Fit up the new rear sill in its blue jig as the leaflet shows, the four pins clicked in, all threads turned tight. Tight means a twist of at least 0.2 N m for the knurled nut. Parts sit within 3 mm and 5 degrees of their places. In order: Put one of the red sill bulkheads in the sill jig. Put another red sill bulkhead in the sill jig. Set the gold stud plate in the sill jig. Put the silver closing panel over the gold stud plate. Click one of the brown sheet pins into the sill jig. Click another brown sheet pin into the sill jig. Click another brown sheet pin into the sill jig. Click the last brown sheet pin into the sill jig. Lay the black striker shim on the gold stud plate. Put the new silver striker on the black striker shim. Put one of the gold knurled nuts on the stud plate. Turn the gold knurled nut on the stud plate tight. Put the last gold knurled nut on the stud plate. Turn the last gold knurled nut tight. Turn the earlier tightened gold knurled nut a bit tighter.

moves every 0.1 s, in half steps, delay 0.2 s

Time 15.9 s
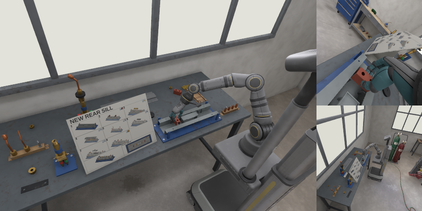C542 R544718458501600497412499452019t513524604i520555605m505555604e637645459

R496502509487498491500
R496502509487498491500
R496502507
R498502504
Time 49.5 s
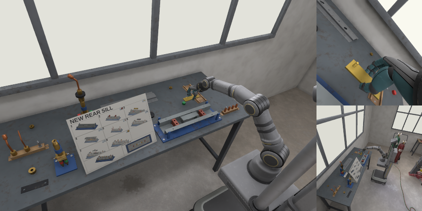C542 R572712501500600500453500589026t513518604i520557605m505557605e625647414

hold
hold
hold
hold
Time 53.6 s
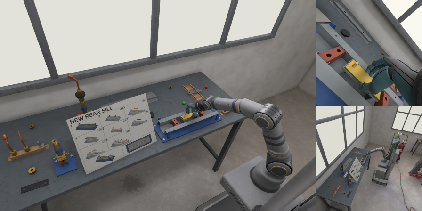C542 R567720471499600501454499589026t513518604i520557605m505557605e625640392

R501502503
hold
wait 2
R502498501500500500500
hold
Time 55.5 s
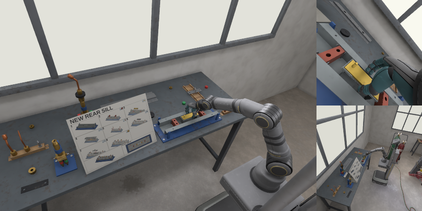C542 R567720471499600501454499589043t513510605i520566606m506566605e625640392

R502472501
R502448501
R502430501498500499500
R502432501
R502452501
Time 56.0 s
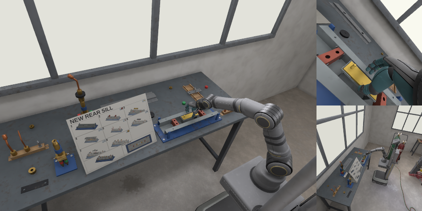C542 R567717471499600501454499589042t513512605i520567606m506567605e626640391

hold
hold
hold
hold
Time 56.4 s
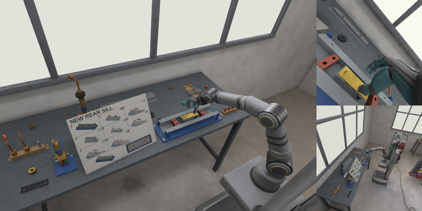C542 R567709471500600500454500589042t513512605i520567606m506567605e629638390

B501501500
B507505500
B517512500
B528519500
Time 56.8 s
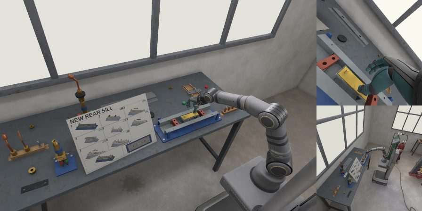C542 R567708471500600500454500589042t513512605i520567606m506567605e628638390

B537525500
B544530500
B550535500
B555538500
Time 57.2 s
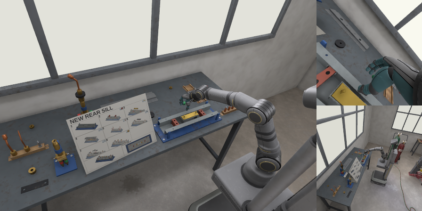C542 R555708478499600500454500589042t513512605i520567606m506567605e618638396

B557539500
B557539499
B555538499
B551535500
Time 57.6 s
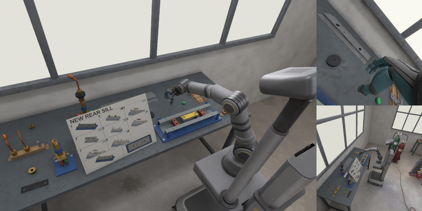C542 R530708490500600500454500589042t513512605i520567606m506567605e595638408

B545531500
B538526500
B529520500
B519513500
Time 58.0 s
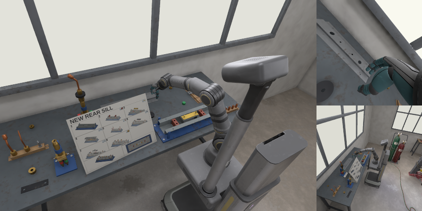C542 R509709502500600500454500589042t513512605i520567606m506567605e572638420

B509506500
hold
hold
hold
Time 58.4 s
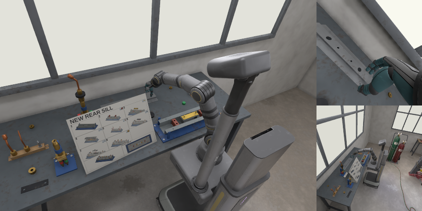C542 R501709506500600500454500589042t513512605i520567606m506567605e562638425

hold
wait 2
R478512504t500495500i500505500m500505500
R453526509t500491500i500509500m500509500
R424540517
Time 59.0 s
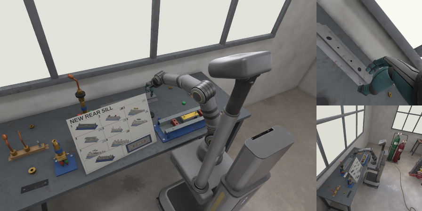C542 R502708506500600500454500589042t513512605i520567606m506567605e563638425

R409550521
R399554522
R397556522
R402552520
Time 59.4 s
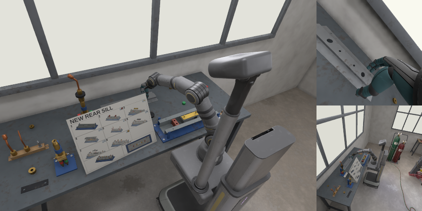C542 R492713508500600500454500589058t513504605i520575606m506575605e555643428

R412548518
R427542515500498500500
R440538512
R460536509
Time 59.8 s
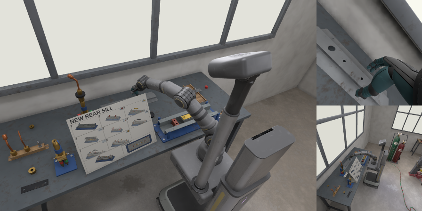C542 R476722511500600500454500589060t513503605i520575606m506575605e544656434

R477532506
R492522503
hold
hold
